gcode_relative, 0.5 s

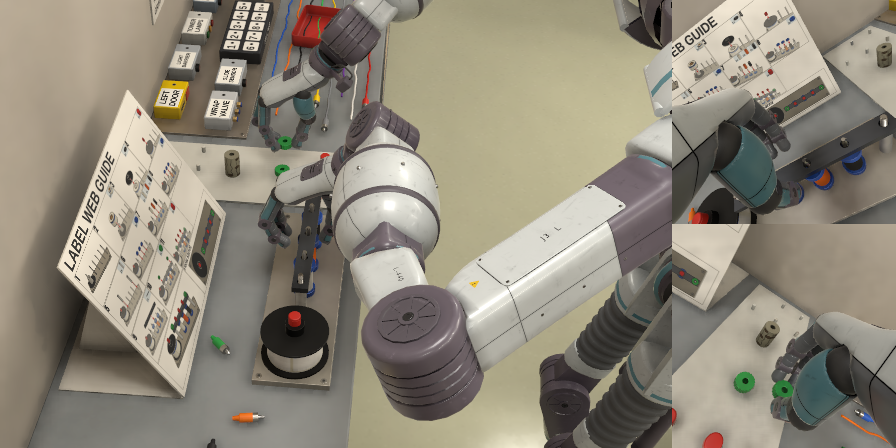R 639 -291 915, 0 1 -100, 100 -1 0, 19, tips 21 37 153, 35 75 155, 8 77 154. L 566 30 975, 0 -3 -100, -100 -1 0, 44, tips 21 -26 153, 30 -90 155, 6 -90 154. Base. Camera 438 1240 2088, 5 -74 -67, -100 -8 2

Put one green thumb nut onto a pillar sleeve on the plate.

T1 G91 G1 X-17.6 Y41.6 Z73.4 A0.0 B0.0 C0.0 S3.8
T1 M100 (thumb) 0.3 3.9 -1.8
T1 M100 (index) -1.1 -2.5 -1.1
T1 M100 (middle) -0.4 -3.0 -0.8
T2 G91 G1 X-8.3 Y68.5 Z45.2
